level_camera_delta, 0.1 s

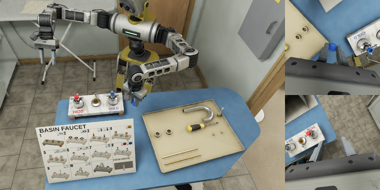R -472 743 839, -6 88 -48, -99 0 12, 50. L -2 837 652, 0 100 0, -80 0 60, 23. Base. Camera 1040, 4 76 64, 100 -5 0

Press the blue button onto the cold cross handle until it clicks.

R500500500500500500500 L465490536500498500492 B500500500
